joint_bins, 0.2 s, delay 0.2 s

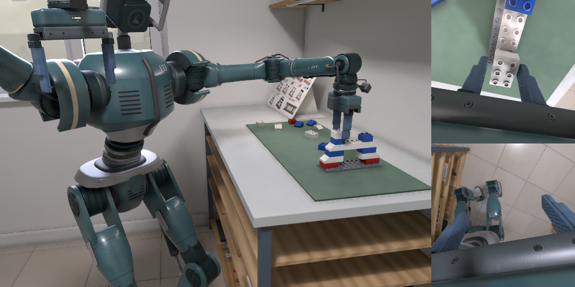R joints -7 129 41 111 -42 100 -138, 315 -272 1194, 0 0 -100, 0 -100 0, 110. L joints 91 64 -84 78 -91 97 69, 497 441 963, -1 0 -100, 81 -58 -1, 45. Torso joints 357. Base. Camera 920 -541 1266, -67 68 -31, 72 69 -4

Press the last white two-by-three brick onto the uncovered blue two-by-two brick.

128 128 128 128 128 128 128 255 134 128 131 127 129 136 126 104 128 128 128 128
